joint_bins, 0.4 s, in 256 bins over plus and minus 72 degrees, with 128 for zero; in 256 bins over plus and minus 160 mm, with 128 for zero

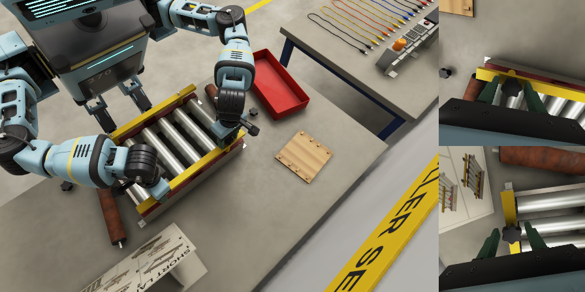R joints 130 22 -95 71 98 -92 -48, 615 -146 949, 0 -1 -100, -99 -11 0, 52. L joints 133 22 -101 71 -77 88 49, 615 143 949, 1 1 -100, 3 -100 -1, 52. Torso joints 363. Base. Camera 922 -191 1716, -35 34 -87, 65 76 3

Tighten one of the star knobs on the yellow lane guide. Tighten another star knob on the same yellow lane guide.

129 128 129 128 129 127 39 122 132 128 124 128 132 126 216 121 125 128 128 128
